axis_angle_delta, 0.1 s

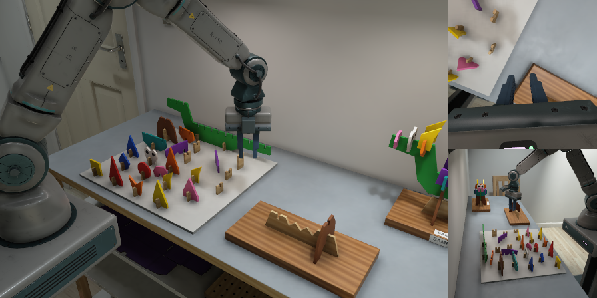R 503 -261 160, 1 -1 -100, 51 -86 1, 24. Base. Camera -261 -702 653, 73 49 -48, 55 -83 -2

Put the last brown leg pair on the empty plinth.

position: 1.9 5.4 -0.1; rotation: 0.02 0.01 1.00 7.0
base: 0.0 0.0 0.0
